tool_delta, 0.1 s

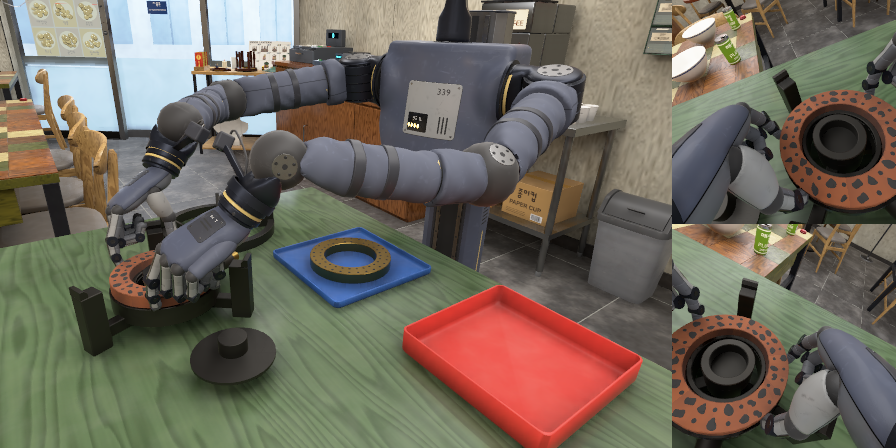R -285 330 625, 19 95 -25, -76 -2 -65, 45, tips 14 5 124, 15 87 125, 6 44 74, -10 41 66, -22 39 59. L -195 329 524, -22 95 22, 74 1 67, 45, tips 15 -6 124, 14 -88 125, 6 -44 74, -10 -40 66, -21 -39 60. Camera 1194, 1 40 92, 100 -2 0

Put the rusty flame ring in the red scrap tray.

R512499504500500500499t502501500i500500500m500500500r500500500l500500500 L513500504500500500499t501499500i501501500m500500499r500500499l500500500
